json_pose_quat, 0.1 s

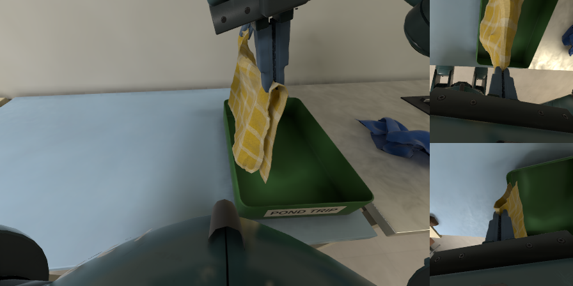R 553 -46 1087, -5 31 -95, 10 -95 -31, 3. L 312 -60 1086, 4 -29 -96, 10 -95 29, 2. Base. Head 3 47. Camera 109 4 1178, 68 4 -73, 5 -100 0
{"right": {"position": [0.553, -0.046, 1.087], "rotation": [0.157, -0.986, -0.053, 0.016], "gripper": 0.003}, "left": {"position": [0.312, -0.060, 1.086], "rotation": [0.146, 0.988, 0.051, 0.013], "gripper": 0.002}, "base": [0.000, 0.000, 0.000], "head": [0.052, 0.819]}

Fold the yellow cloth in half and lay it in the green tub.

{"right": {"gripper": 0.006}, "left": {"rotation": [0.146, 0.988, 0.052, 0.013], "gripper": 0.000}}
